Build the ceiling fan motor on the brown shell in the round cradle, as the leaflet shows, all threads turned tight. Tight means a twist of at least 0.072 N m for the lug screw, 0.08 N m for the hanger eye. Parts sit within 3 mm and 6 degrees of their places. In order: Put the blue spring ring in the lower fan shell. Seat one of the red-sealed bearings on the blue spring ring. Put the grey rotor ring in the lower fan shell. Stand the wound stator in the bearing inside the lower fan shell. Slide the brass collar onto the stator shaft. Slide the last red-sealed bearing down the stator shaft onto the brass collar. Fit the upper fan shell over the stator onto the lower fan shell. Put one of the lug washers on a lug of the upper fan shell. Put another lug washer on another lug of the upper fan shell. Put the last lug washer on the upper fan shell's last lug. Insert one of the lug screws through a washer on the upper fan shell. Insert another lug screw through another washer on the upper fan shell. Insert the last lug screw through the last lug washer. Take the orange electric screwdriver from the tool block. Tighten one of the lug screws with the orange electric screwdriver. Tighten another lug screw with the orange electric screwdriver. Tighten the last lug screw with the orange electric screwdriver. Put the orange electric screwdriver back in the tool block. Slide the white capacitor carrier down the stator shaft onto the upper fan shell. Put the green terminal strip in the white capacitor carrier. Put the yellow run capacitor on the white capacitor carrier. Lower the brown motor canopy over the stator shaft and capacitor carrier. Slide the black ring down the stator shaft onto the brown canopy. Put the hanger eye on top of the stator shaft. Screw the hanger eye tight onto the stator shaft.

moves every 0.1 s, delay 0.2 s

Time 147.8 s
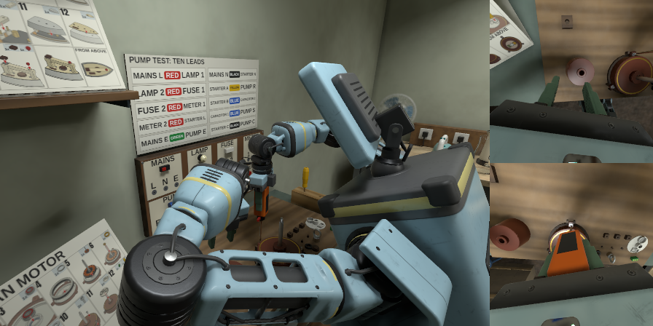C519 R514613460502600499539500592042e582553495 L483611405486597522584500555045e474564319

R508473474
R513476461500502500500
R516482451500502500500
R517488447500502500500
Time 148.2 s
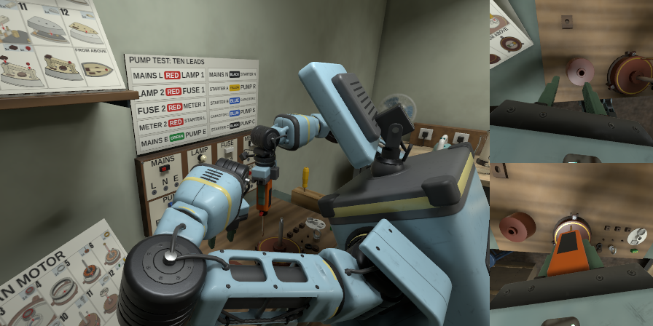C519 R518603450502600499541500591042e583547491 L483611405486597522584500555045e474564319

R516493448500502500500e493484478
R513507459500502500500e493491483
R510519472499502500500e492500489
R505522486
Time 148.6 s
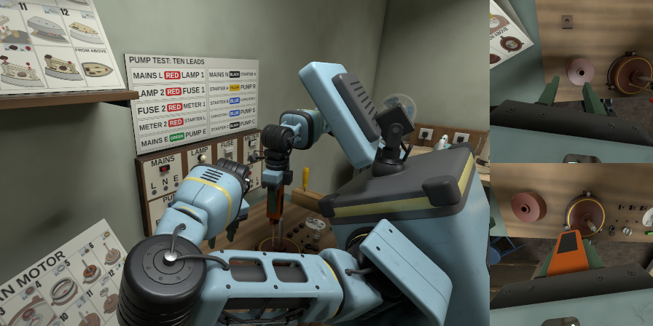C519 R525601429502600500544499590042e580541482 L483611405486597522584500555045e474564319

R501518496
R500512500500500500500
R500507500
hold
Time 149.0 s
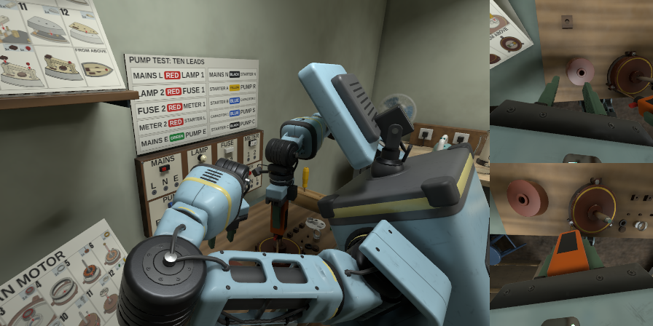C519 R526609426502600499545500589042e577543482 L483611405486597522584500555045e474565319

hold
hold
R501502501
R501505501
R500508501
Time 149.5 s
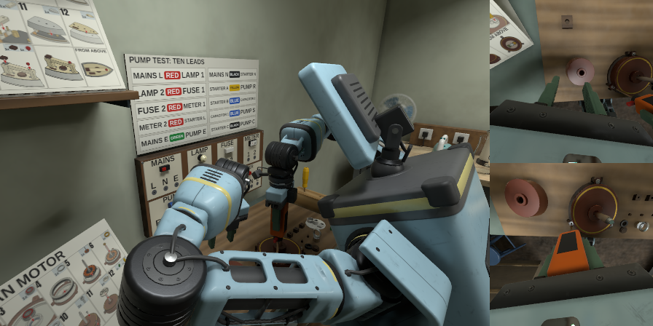C519 R526610426502600499545500589042e577544482 L483611405486597522584500555045e474565319

R500509501
R501508500
R501504500
R500502500
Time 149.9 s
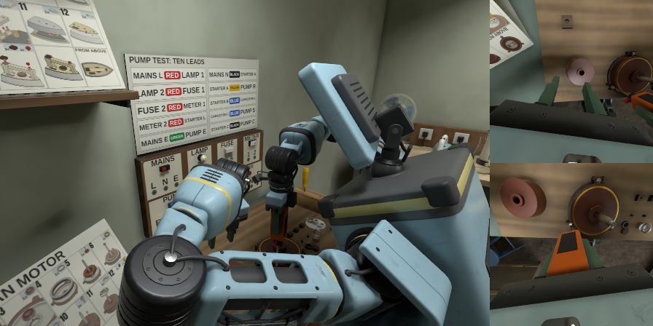C519 R526614426502600499545500589042e576545482 L483611405486597522584500555045e474565319

R500501500
hold
hold
R500502500
R500503500
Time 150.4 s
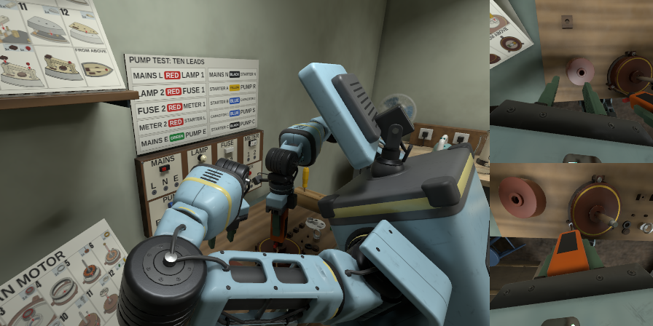C519 R526615426502600499545500589042e576545483 L483611405486597522584500555045e474565319

R500504501
R500505501
hold
hold
R500506500
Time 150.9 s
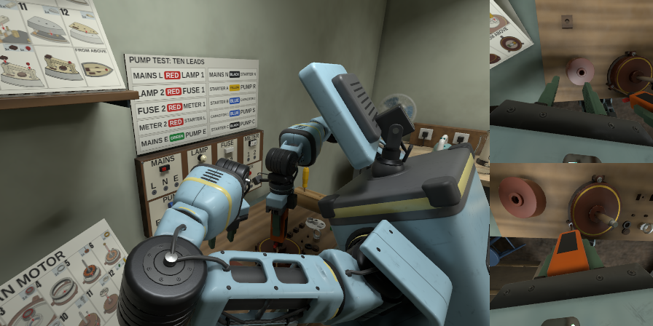C519 R526615426502600499545500589042e576546483 L483611405486597522584500555045e474565319

hold
R500505500
hold
hold
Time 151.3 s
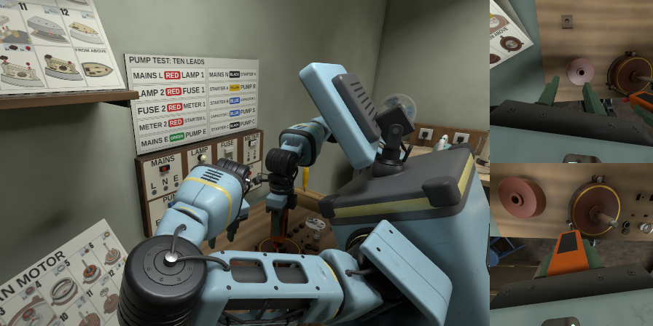C519 R526615426502600499545500589042e576546482 L483611405486597522584500555045e474565319

R500505501
hold
hold
R500505500
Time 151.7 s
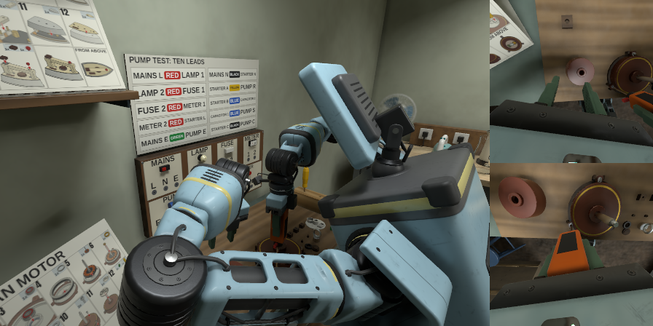C519 R526615426502600499545500589042e576546483 L483611405486597522584500555045e474565319

hold
R500506500
hold
R500505501
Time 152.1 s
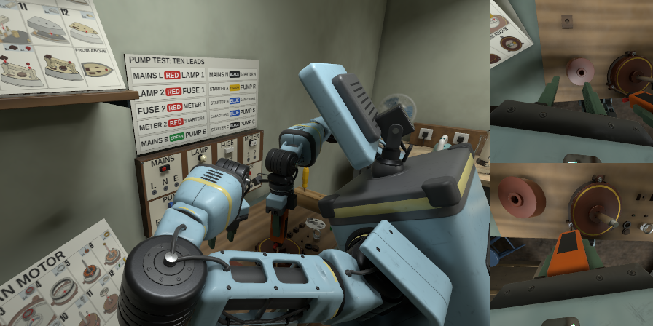C519 R526615426502600499545500589042e576546483 L483611405486597522584500555045e474565319

hold
hold
R500505500
hold
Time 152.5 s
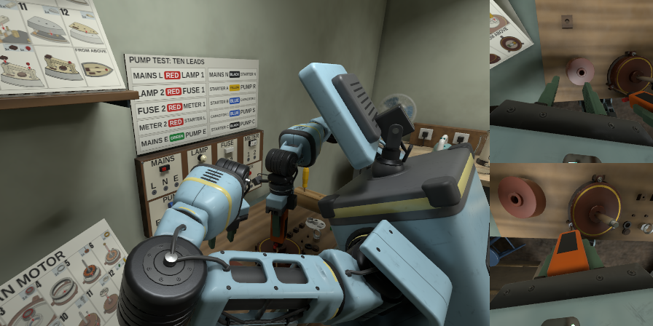C519 R526615426502600499545500589042e576546483 L483611405486597522584500555045e474565319

hold
R500505501
hold
R500506500
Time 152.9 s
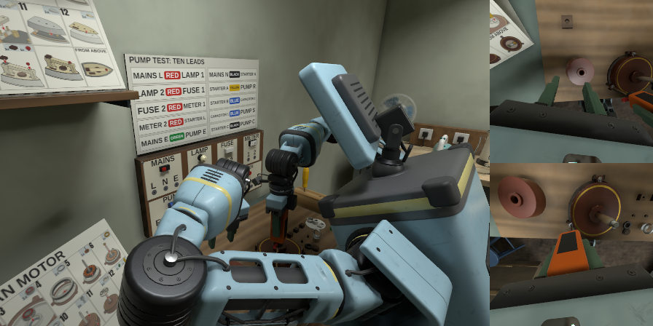C519 R526615426502600499545500589042e576546483 L483611405486597522584500555045e474565319

hold
R500505500
hold
R500505501
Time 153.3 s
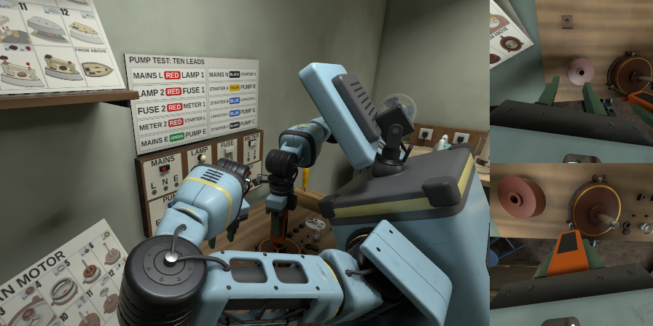C519 R526616426502600499544500590042e576546483 L483611405486597522584500555045e474565319

hold
hold
hold
hold
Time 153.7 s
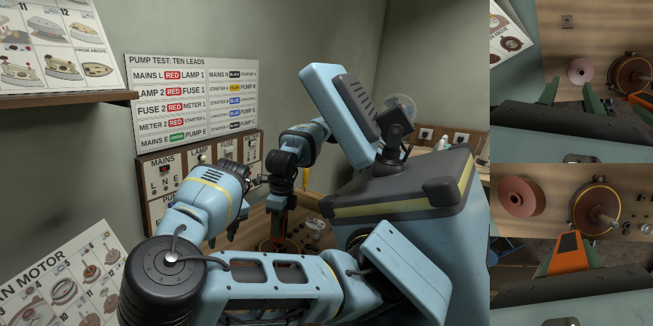C519 R526616426502600499544500590042e576546483 L483611405486597522584500555045e474565319

hold
hold
hold
hold
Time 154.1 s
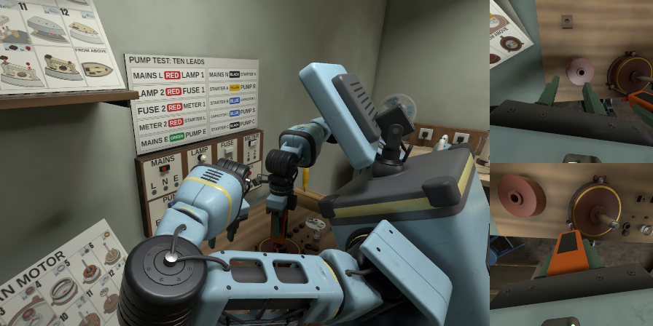C519 R526616426502600499543501590042e576546483 L483611405486597522584500555045e474565319

hold
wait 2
R500504500501499500500
R500502500501496500500
R500500501500496500500
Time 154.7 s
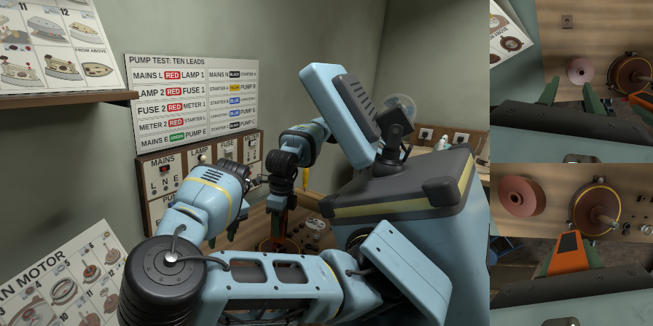C519 R526616426502600499542500591042e576546483 L483611405486597522584500555045e474565319

R500497501
R500494501
R500491500
hold
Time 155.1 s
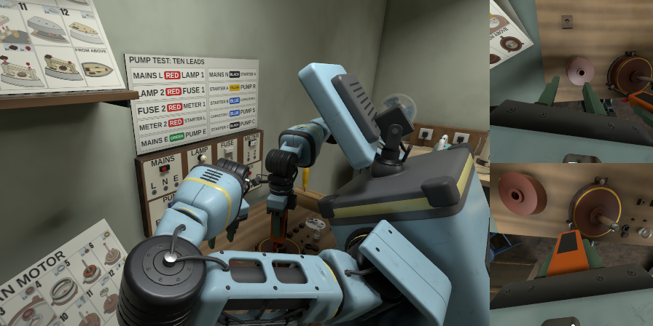C519 R526615426502600499539500592042e576546483 L483611405486597522584500555045e474565319

hold
R500499500
hold
R500498500
R500492500
R502485502
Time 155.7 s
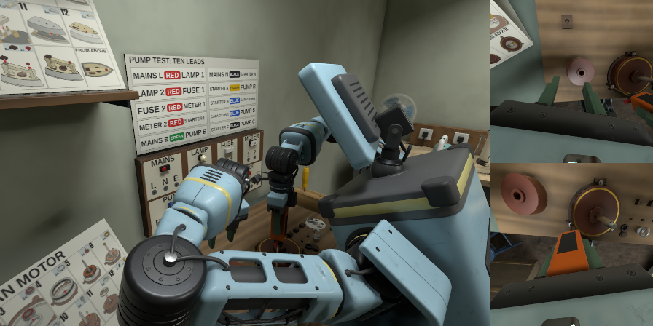C519 R526613426502600499539500592042e576546483 L483611405486597522584500555045e474565319

R512480514500501500500
R524480527500502499500
R534486538500503500500
R540494544500503500500e545497536
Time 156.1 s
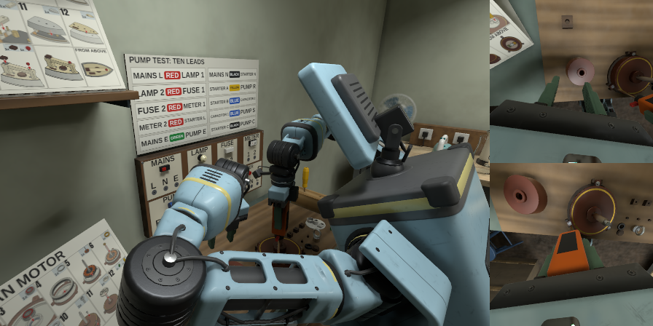C519 R530607430502600499540500592042e583542488 L483611405486597522584500555045e474565319

R540500544500503499500e547500534
R535504538
R524509526501501499500
R512512513
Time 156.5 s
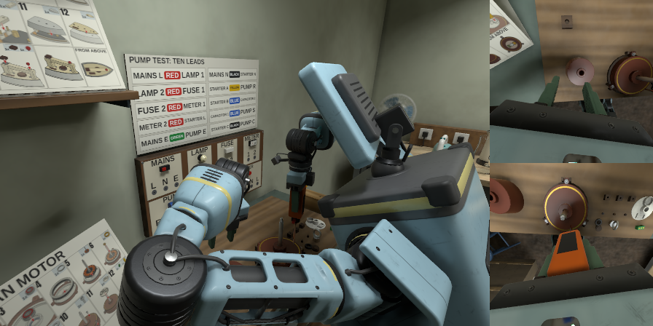C519 R544605446501600499544500590042e598542499 L483611405486597522584500555045e474564319

R504511504
R500506501500500500500
R500502500
hold
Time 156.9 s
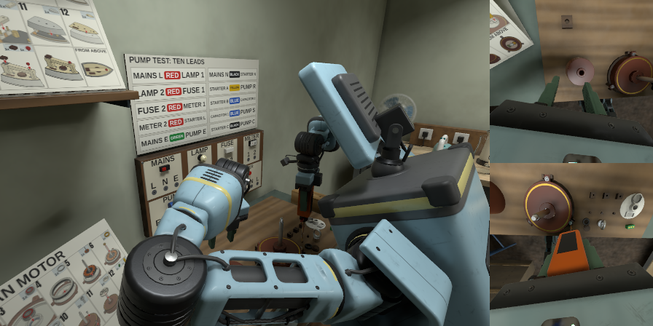C519 R550610453502600500545499590042e605545505 L483611405486597522584500555045e474564319

hold
hold
R500502500
R500505500
R499508499
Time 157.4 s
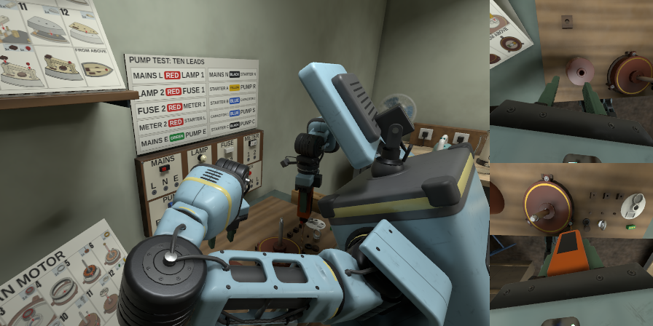C519 R551610453502600499545500590042e605545505 L483611405486597522584500555045e474564319

R499509499
R500507499
R500504500
hold
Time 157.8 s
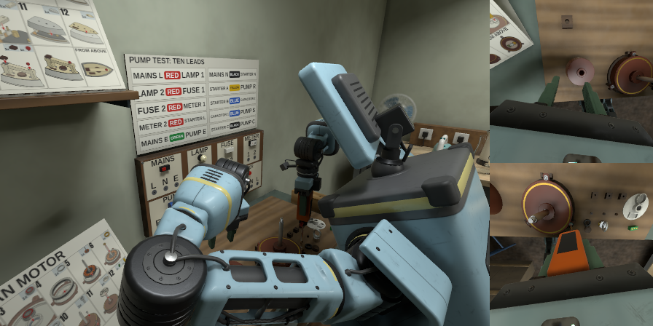C519 R550614453502600499545500590042e604547506 L483611405486597522584500555045e474564319

R500501500
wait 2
R500502500
R500503500
R500504500
R500505500
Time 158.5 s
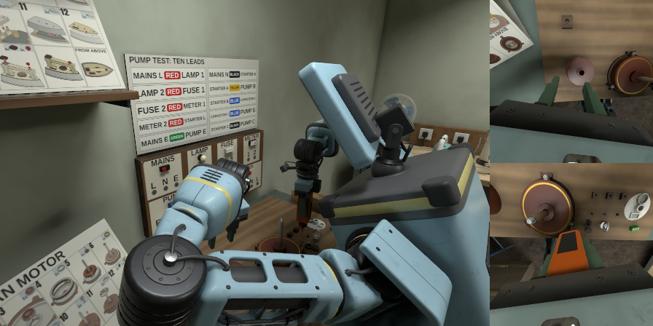C519 R550615453502600499545500589042e604547506 L483611405486597522584500555045e474564319

hold
hold
hold
hold
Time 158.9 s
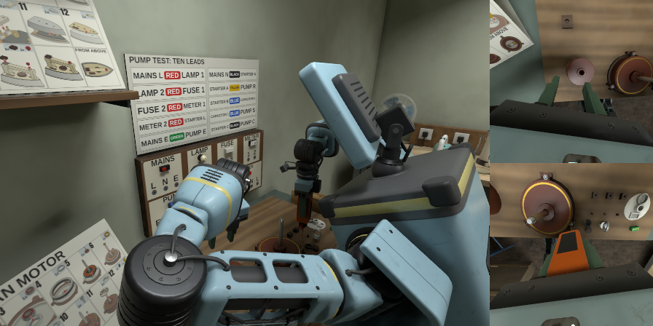C519 R550615453502600500545499589042e604547506 L483611405486597522584500555045e474564319

hold
hold
R500505501
hold
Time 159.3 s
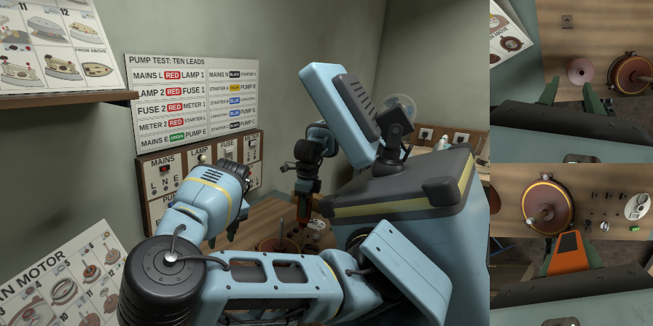C519 R550615453502600500545500590042e604547506 L483611405486597522584500555045e474564319

hold
hold
hold
hold
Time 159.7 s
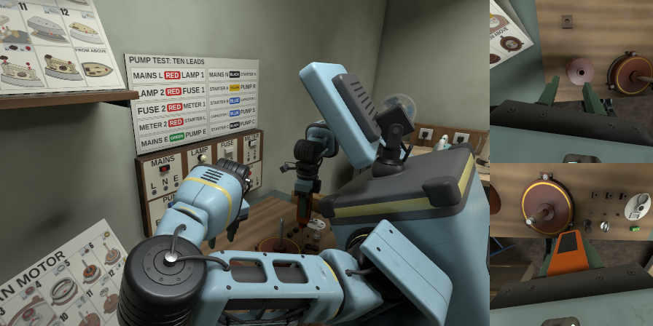C519 R550615453502600499545500590042e604547506 L483611405486597522584500555045e474564319

R501505500
hold
hold
hold
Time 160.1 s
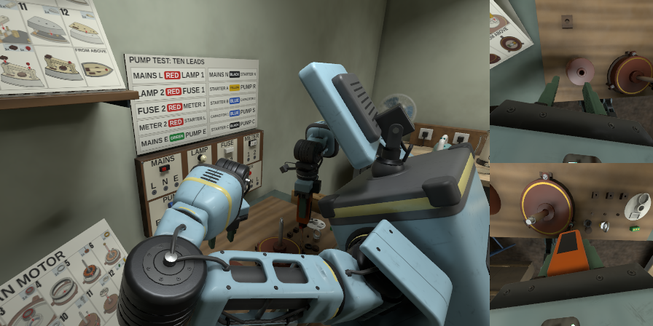C519 R550615453502600499545500590042e604547506 L483611405486597522584500555045e474564319

hold
R500505500
hold
hold
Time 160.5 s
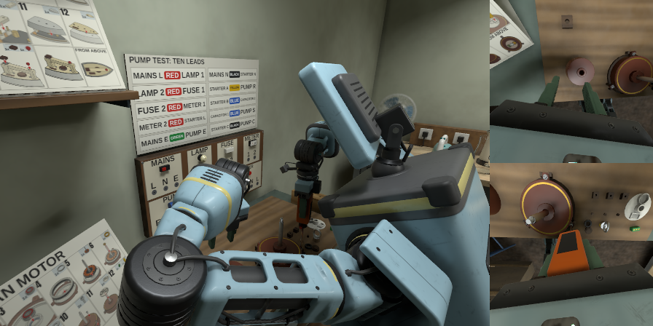C519 R550615453502600499545500590042e604548506 L483611405486597522584500555045e474564319

hold
R500505501
hold
hold
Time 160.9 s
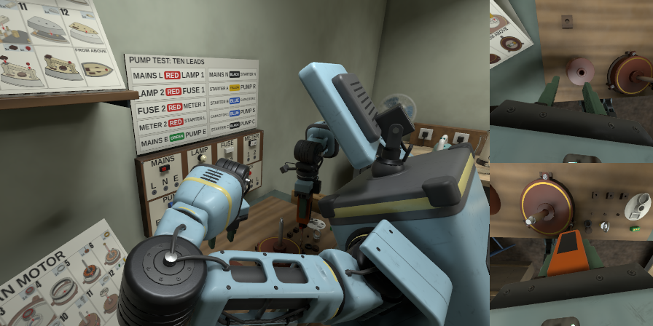C519 R550616453502600499545500590042e604548506 L483611405486597522584500555045e474564319

R500505500
hold
hold
hold
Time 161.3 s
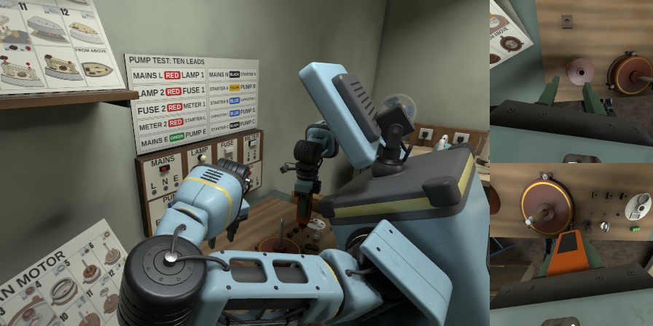C519 R550616453502600499545500590042e604548506 L483611405486597522584500555045e474564319

R501505500
hold
hold
hold
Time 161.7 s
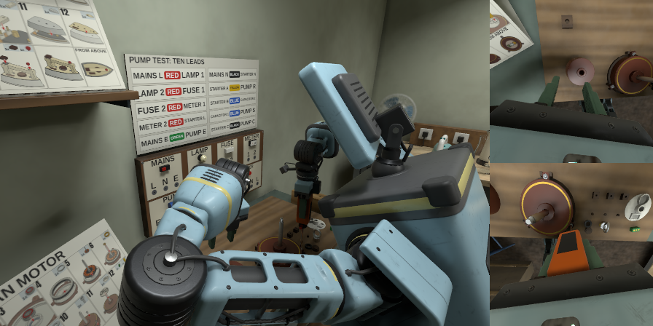C519 R550616453502600499544500590042e604548506 L483611405486597522584500555045e474564319

hold
hold
R500505500
hold
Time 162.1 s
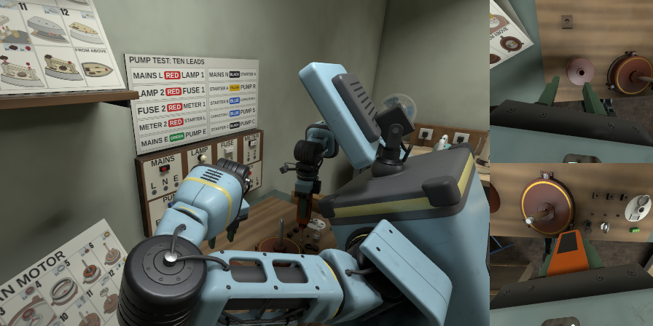C519 R550616453502600499542500591042e604548506 L483611405486597522584500555045e474564319

hold
hold
R500504501500499500500
R500502501500496500500
R500500501500496500500
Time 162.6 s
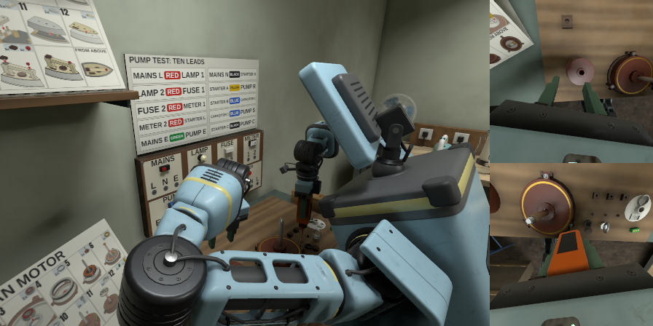C519 R550616453502600499542500591042e604548506 L483611405486597522584500555045e474564319

R500497500
R500494500
R500492500
R500494500
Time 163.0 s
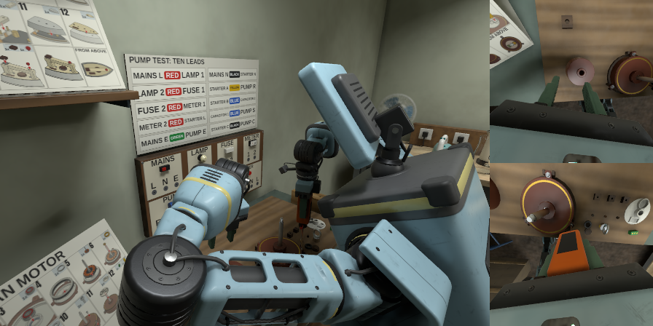C519 R550615453502600499539500592042e604548506 L483611405486597522584500555045e474564319

R500497500
hold
hold
R500492500
R501484502
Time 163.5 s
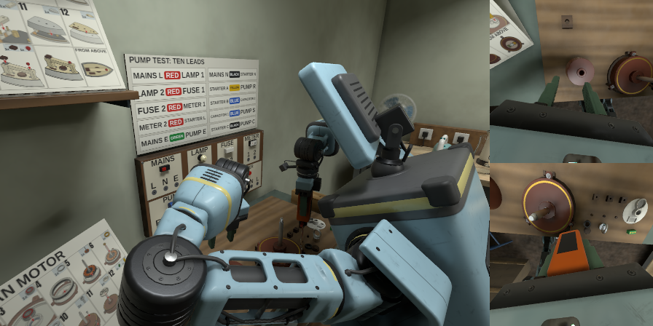C519 R550613453502600500539500592042e604547506 L483611405486597522584500555045e474564319

R506475513500502500500
R511472527500503500500
R518479542500504500500
R522488553500505500500e547509517
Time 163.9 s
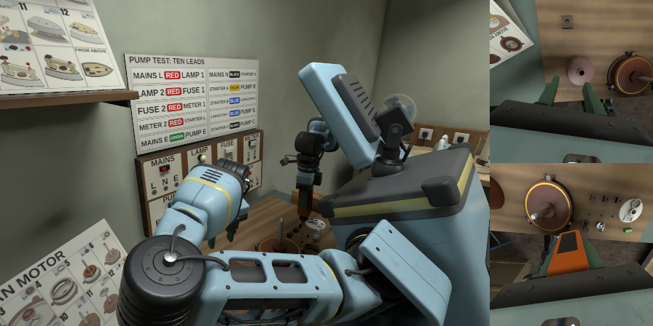C519 R552606456502600500541500591042e611546508 L483611405486597522584500555045e474564319

R524494557500506499500e548512515
R524496557500506499500e545515512
R524497556500506499500e543516509
R525497557501507500500
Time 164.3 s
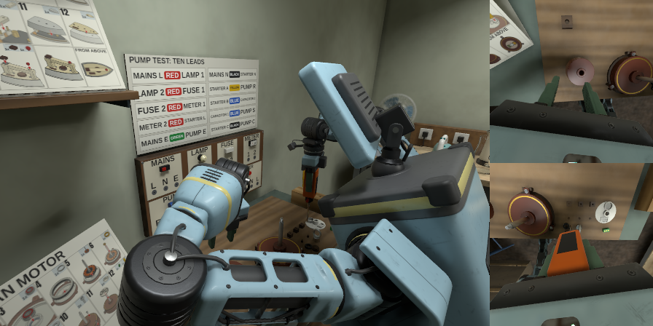C519 R561601479502600499548500588042e631551514 L483611405486597522584500555045e474564319

R525498558501507500500
R525499557500507499500
R524499557500506499500
R524499557501506500500e523511499
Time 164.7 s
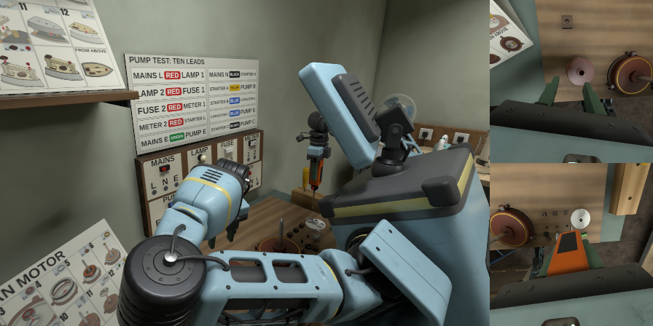C519 R571600503502600498556501583042e647559516 L483611405486597522584500555045e474564319

R524500557501506500500e519507498
R524500556501506500500
R522501553501505499500
R520504548501503499500
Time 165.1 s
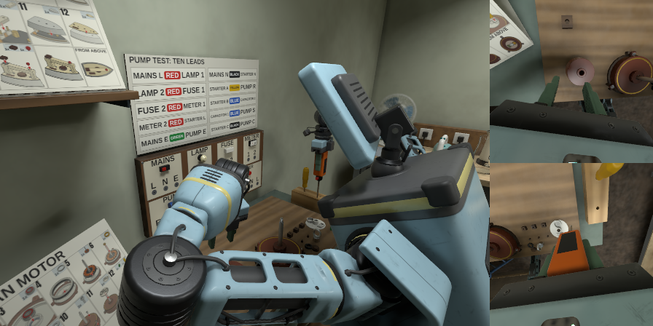C519 R582600527501600498563501577042e656563516 L483611405486597522584500555045e474564319

R513507533
R507511517501501500500
R501509506
R500506501
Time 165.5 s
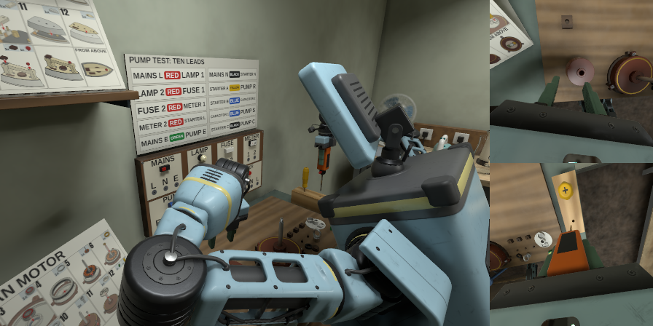C519 R589602544502600498566500575042e657566516 L483611405486597522584500555045e474564319

hold
hold
hold
R499502500
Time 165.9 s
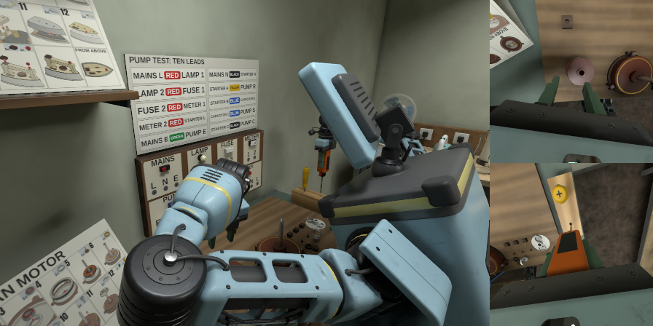C519 R589605545502600499567500574042e658567516 L483611405486597522584500555045e474564319

R499505500
R499508500
R499509500
R500510500
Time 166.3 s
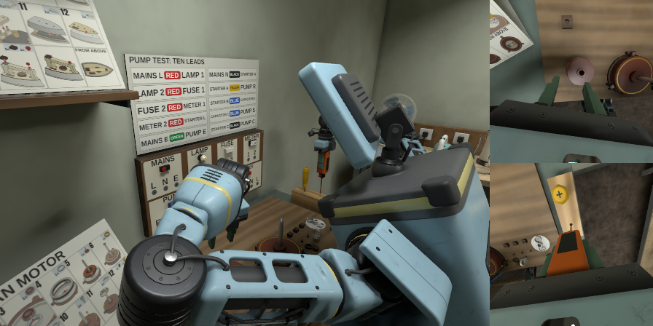C519 R589607545502600499567500574042e658568517 L483611405486597522584500555045e474564319

R500510500
R500513500
R500518500
R500525500
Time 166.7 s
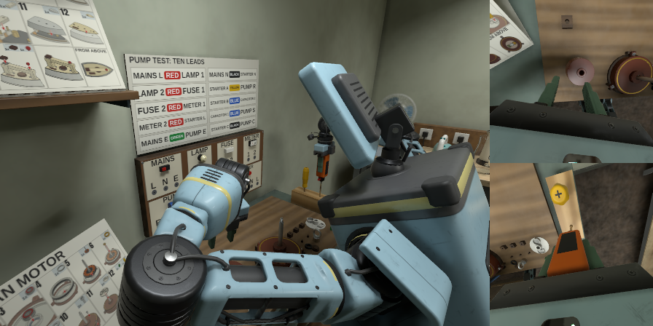C519 R589612545502600499567500574042e658570517 L483611405486597522584500555045e474564319

R501528500e504506500
R500521500
R500513499
R500507499
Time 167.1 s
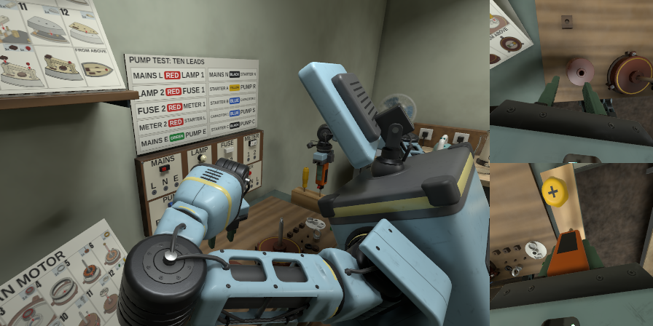C519 R589623546502600499567500574042e659572517 L483611405486597522584500555045e474564319

R500504500
hold
hold
hold
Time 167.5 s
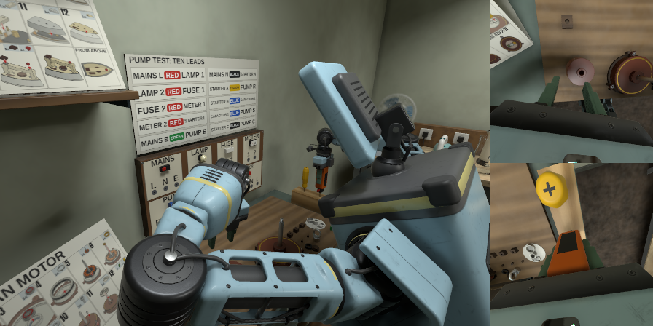C519 R589625545502600499567500574042e660573517 L483611405486597522584500555045e474564319

R500499500500500500516
hold
hold
hold
hold
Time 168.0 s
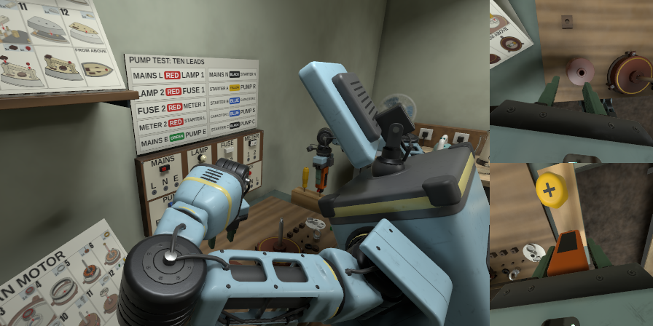C519 R589625545502600499567500574058e660573517 L483611405486597522584500555045e474564319

hold
R500493500
R500483500
R499466500
R499453500500498500500
R499445500500491501500e493481498
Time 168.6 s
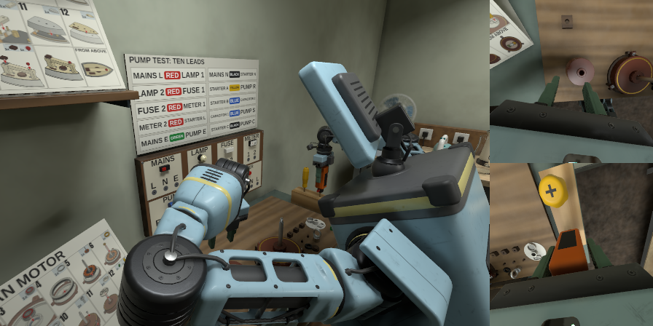C519 R589620545502600499567500574058e659571517 L483611405486597522584500555045e474564319

R498447498501481502500e494480497
R494464488502470504500e499487497
R490485477502461505500
R488502472501458506500
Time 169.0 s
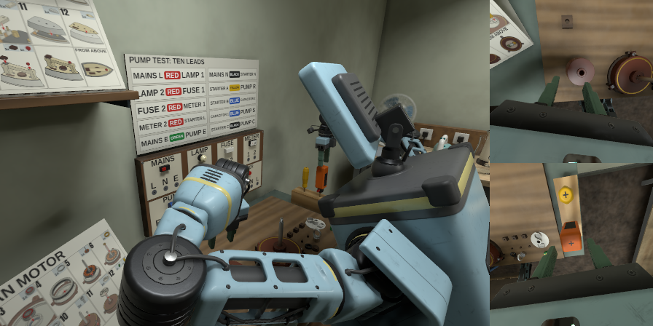C519 R588598545499600500551500586058e658564516 L483611405486597522584500555045e474564319

R487511471500457506497
R488515472498457506500
R489515472497457506496
R490515473497457506500e501506501
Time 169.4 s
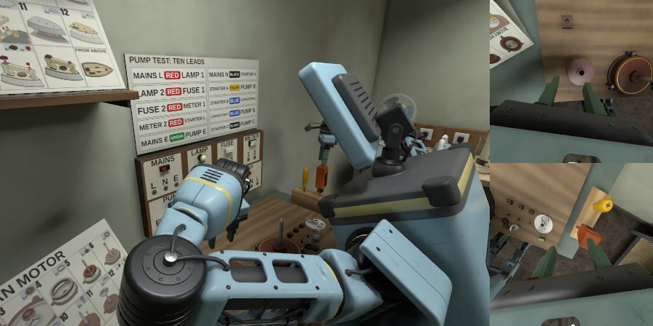C519 R583599533491600499490500600055e660568516 L483611405486597522584500555045e474564319

R490516473496458506497e500504501
R491516474495458505500e497504502
R493517475495457504496
R494518477494457503500
